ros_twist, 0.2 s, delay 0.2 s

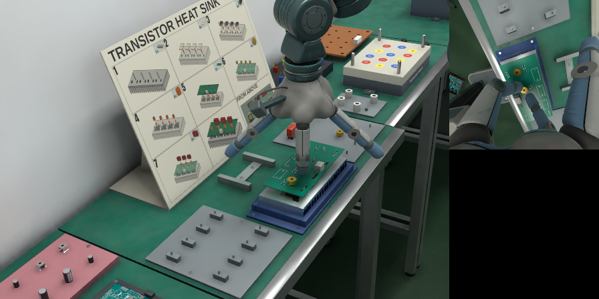R 401 275 84, 0 -1 -100, 53 -85 1, 13, tips 0 -16 158, 124 0 138, 0 16 157, -124 0 138. Camera -91 1048 659, 56 -65 -51, -78 -62 -6

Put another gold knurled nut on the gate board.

twist: {linear: {x: 0.016, y: -0.070, z: 0.036}, angular: {x: 0.00, y: 0.00, z: 1.19}}
gripper: {position: 0.023}
thumb: {thumb_x: 0.000, thumb_y: 0.000, thumb_z: 0.000}
index: {index_x: 0.000, index_y: 0.000, index_z: 0.000}
middle: {middle_x: 0.000, middle_y: 0.000, middle_z: 0.000}
ring: {ring_x: 0.000, ring_y: 0.000, ring_z: 0.000}
